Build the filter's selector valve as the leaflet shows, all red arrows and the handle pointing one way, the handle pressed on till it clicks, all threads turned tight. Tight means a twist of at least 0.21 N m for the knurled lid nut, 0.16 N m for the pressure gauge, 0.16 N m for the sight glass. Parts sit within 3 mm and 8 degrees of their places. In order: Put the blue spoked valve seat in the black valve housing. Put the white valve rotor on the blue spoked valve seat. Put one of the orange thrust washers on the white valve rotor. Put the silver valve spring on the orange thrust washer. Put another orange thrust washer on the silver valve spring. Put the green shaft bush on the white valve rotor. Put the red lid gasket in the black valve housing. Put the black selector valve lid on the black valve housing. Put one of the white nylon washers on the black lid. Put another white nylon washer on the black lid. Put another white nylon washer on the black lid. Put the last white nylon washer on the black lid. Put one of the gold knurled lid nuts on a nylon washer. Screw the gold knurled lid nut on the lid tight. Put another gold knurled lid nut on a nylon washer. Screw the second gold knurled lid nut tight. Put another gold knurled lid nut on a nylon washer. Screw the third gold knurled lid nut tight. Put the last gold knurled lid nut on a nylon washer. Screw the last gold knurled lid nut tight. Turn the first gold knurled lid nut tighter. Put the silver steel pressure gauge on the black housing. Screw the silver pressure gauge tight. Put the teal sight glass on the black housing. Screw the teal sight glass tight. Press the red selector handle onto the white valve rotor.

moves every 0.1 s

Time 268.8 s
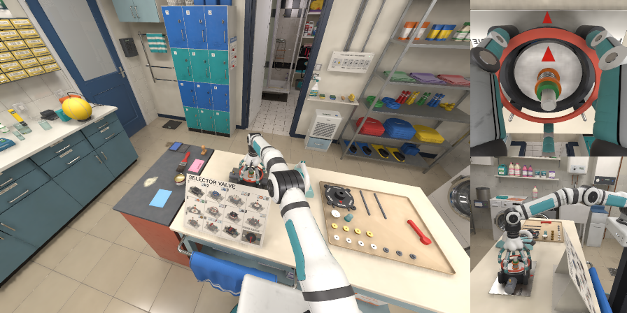C541 R522693429499600498462501592147t500414647i579474647m547565648r453564647l421475647e538605331 E515541

R501508498
R501504498
hold
Ri479507503l520505503
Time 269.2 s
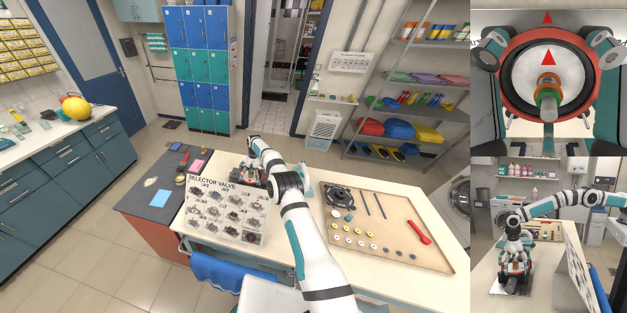C541 R522696429499600498462501592147t500414647i579474647m547565648r453564647l421475647e538607331 E515541

hold
Rt500505501i484505503m492492502r509490502l515504503
Rt500502501i495502502m498497501r503497501l505502502
Rt500499500i501500500m500501500r500501500l500501500
Rm500501500r500501500l499500500
Rt500499500m500501500r500501500
Rt500499500i501500500m500501500r500501500l499500500
Rt500497500i503499500m502502500r498502500l498499500
Ri505498500m504505500r496506500l495498500
Ri504499500m504505500l496498500
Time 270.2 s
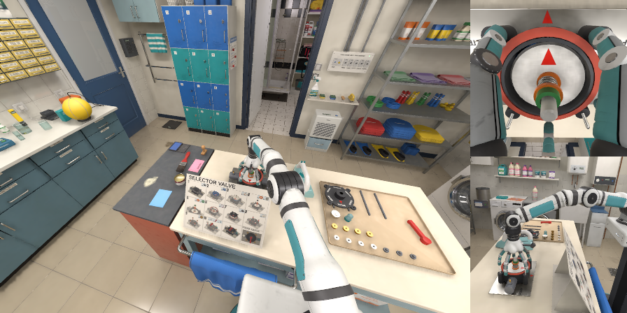C541 R522695429499600498462501592157t500410647i584473646m550569647r450569647l417473646e538607331 E515541

hold
Rr499501499
Rm501501499
Rt500501499
Rr499501500
R500497498
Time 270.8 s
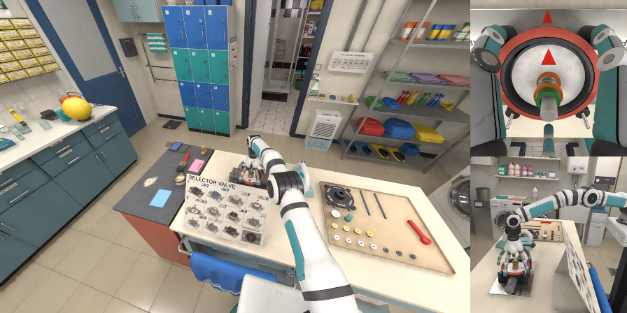C541 R522695429499600498462501592158t500410646i586472646m553573646r447573646l414472646e538607331 E515541

R500490498
R501482498
R501478498
R501479499
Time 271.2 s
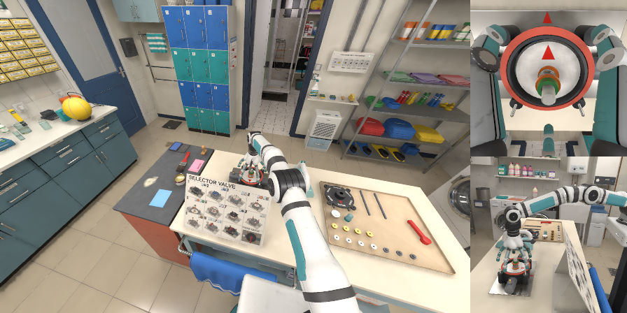C541 R522690429499600499462501592158t500410646i586472646m553573646r447573646l414472646e538603331 E515541

R501487498
hold
R501498498
hold
R501497499t500503500i498500500m499498500r501498500l502501500
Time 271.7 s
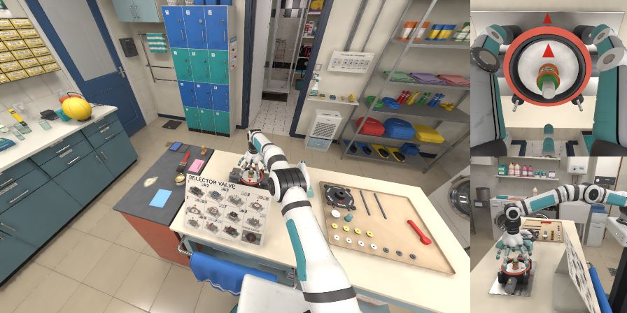C541 R522687429499600498462501592158t500410646i586472646m553573646r447573646l414472646e538602330 E515541

R501488498t500506500i495501500m497495500r503495500l505502500
R503478497t500509500i492502500m495493500r505493500l508503500
R510466496t500510500i490503500m494492500r506492500l510503500
R519461494t500510500i490504500m493491500r506492500l510503500
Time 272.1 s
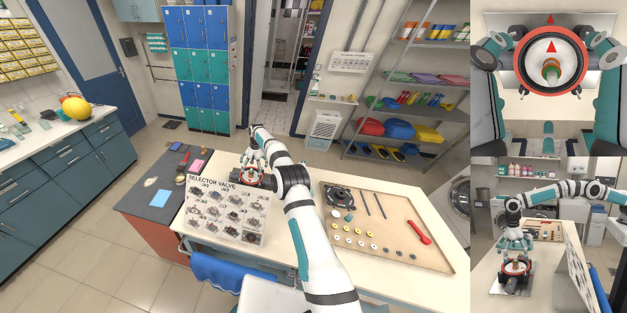C542 R525676428499600499462501592143t500421646i576475647m547564647r453564647l424476647e539597329 E515541

R532468491500501500500t500507500i490504500m493491500r506491500l510503500
R543482487t500505500i490504500m493491500r507491500l511503500
R550493486t500505500i489503500m493491500r507491500l511503500
R552497486500501500500t500505500i489503500m493491500r507491500l511504500
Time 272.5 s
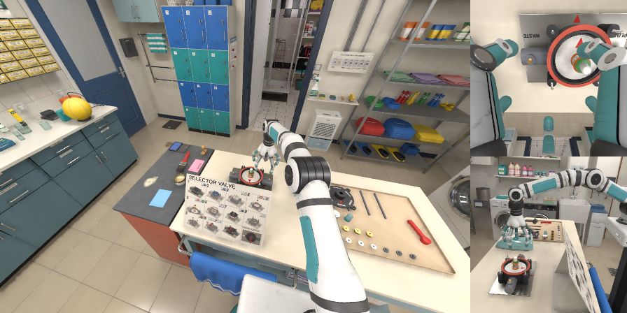C541 R543670424499600499463501593120t500429647i564479647m539554647r461554647l437479647e547585325 E515541

R553499485t500507500i489503500m493490500r507491500l511504500
R553498485t500508500i489504500m493490500r507491500l511504500
R553498486500501500500t500509500i489504500m493490500r507491500l511504500
R553499486t500509500i489504500m493490500r507490500l511504500
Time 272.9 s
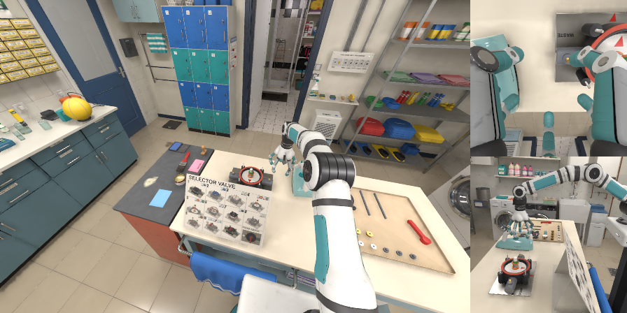C541 R563669419498600499464500593099t500437647i553483647m532544647r468545647l448483647e557578322 E515541

R553499486t500509500i489504500m494491500r507490500l511504500
R553499485500501499500t500509500i495501500m497496500r503496500l505501500
R553499485t500509500i495501500m497496500r503496500l505501500
R553499486t500510500i497501500r502497500
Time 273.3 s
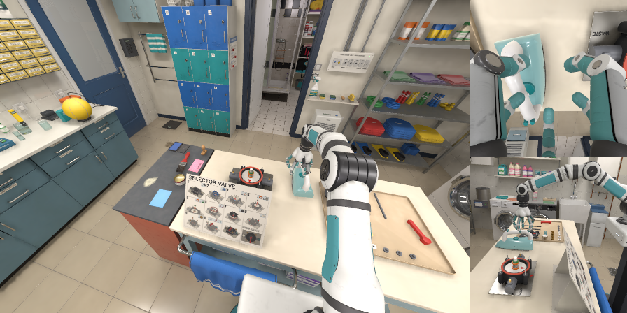C541 R588669413499600499465500594078t500449647i543486647m526536647r473537647l457486647e567575319 E515541

R553499486500501500500t500501500i496501499r502497499l504501499
R553499486t500504499i490503498m495493498r506492498l509503498
R553499485t500502500i499500500m500499500r500499500l501500500
R552499485500501499500t500505500m501501500
